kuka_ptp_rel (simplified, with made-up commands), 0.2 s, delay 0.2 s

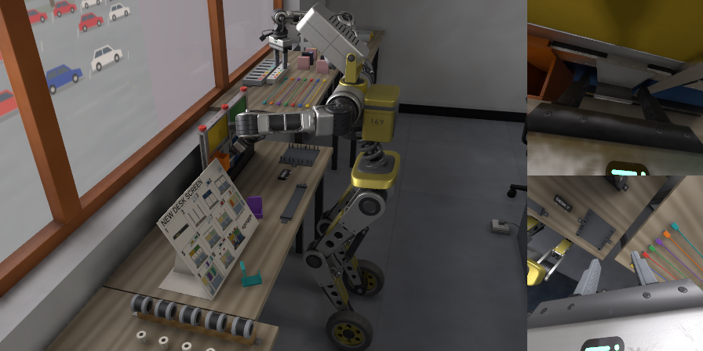R joints 148 49 -130 92 -56 98 160, 419 -300 423, 0 0 -100, 79 -62 0, 51. L joints 91 25 -116 105 -145 67 -77, 535 82 139, 71 1 -71, 2 -100 0, 80. Torso joints 378. Base. Camera -246 1697 1055, 31 -81 -50, -94 -34 -4

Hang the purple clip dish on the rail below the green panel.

R: PTP_REL {A1 0.07, A2 0.05, A3 0.00, A4 0.09, A5 0.00, A6 0.01, A7 0.05}
L: PTP_REL {A1 1.90, A2 1.11, A3 0.76, A4 3.85, A5 1.36, A6 2.42, A7 0.28}
